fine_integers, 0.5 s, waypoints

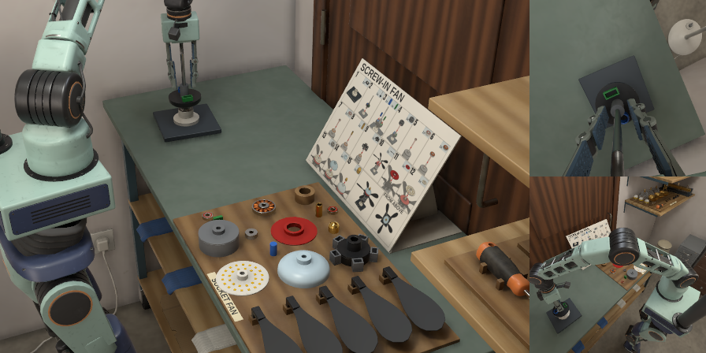R 486 411 143, -1 -1 -100, -94 33 0, 38. Base. Camera -299 -1432 1122, 41 73 -54, 87 -49 -1
48600,41126,14293,18157,-25526,26,3809,0,0,0

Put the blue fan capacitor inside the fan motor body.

48548,40780,26791,18221,-25529,20,3821,-12,19,1
